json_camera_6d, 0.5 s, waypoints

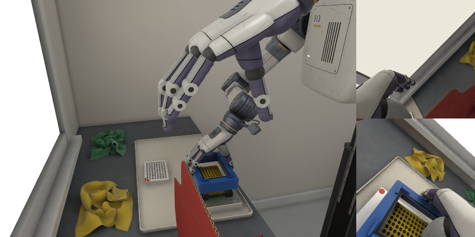R 104 161 784, 2 93 38, -98 10 -18, 96, tips 15 -18 120, 21 113 119, 4 112 122, -12 112 119, -28 105 102. L 49 -6 309, 1 92 39, 100 -2 2, 96, tips 15 12 123, 21 -106 124, 4 -106 125, -12 -107 122, -28 -104 102. Base. Camera 535, -1 -92 -39
{"right": {"position": [0.104, 0.161, 0.784], "rotation": [0.206, 0.365, -0.908, -0.978, 0.100, -0.182], "gripper": 0.096, "thumb": [0.015, -0.018, 0.120], "index": [0.021, 0.113, 0.119], "middle": [0.004, 0.112, 0.122], "ring": [-0.012, 0.112, 0.119], "little": [-0.028, 0.105, 0.102]}, "left": {"position": [0.049, -0.006, 0.309], "rotation": [-0.023, -0.386, 0.922, 1.000, -0.022, 0.016], "gripper": 0.096, "thumb": [0.015, 0.012, 0.123], "index": [0.021, -0.106, 0.124], "middle": [0.004, -0.106, 0.125], "ring": [-0.012, -0.107, 0.122], "little": [-0.028, -0.104, 0.102]}, "base": [0.000, 0.000, 0.000]}

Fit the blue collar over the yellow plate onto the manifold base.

{"right": {"position": [0.104, 0.163, 0.782], "rotation": [0.196, 0.358, -0.913, -0.980, 0.098, -0.172], "gripper": 0.096, "thumb": [0.012, 0.000, 0.123], "index": [0.021, 0.098, 0.124], "middle": [0.004, 0.101, 0.124], "ring": [-0.012, 0.104, 0.121], "little": [-0.028, 0.105, 0.103]}, "left": {"position": [0.049, -0.007, 0.309], "rotation": [-0.023, -0.386, 0.922, 1.000, -0.021, 0.016], "gripper": 0.096, "thumb": [0.015, 0.012, 0.123], "index": [0.021, -0.106, 0.124], "middle": [0.004, -0.106, 0.125], "ring": [-0.012, -0.107, 0.122], "little": [-0.028, -0.104, 0.102]}, "base": [0.000, 0.000, 0.000]}
